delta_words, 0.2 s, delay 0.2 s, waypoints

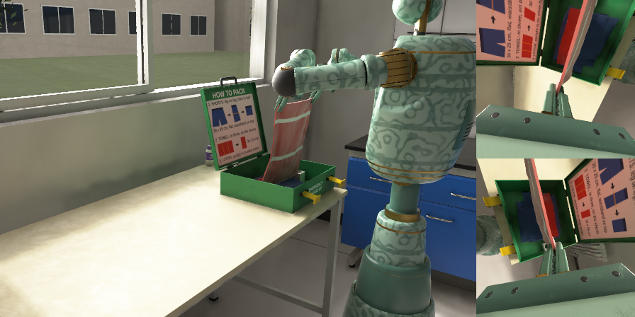R 326 281 1989, -50 87 1, -73 -43 53, 3. L 165 285 1772, -34 90 28, 73 44 -52, 3. Base. Camera 684, 1 27 96, 100 -3 0

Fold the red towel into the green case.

R right 9 down 11 near 9 tipaway 0 close 3 L right 13 down 13 near 12 tipaway 0 close 3 B500500500
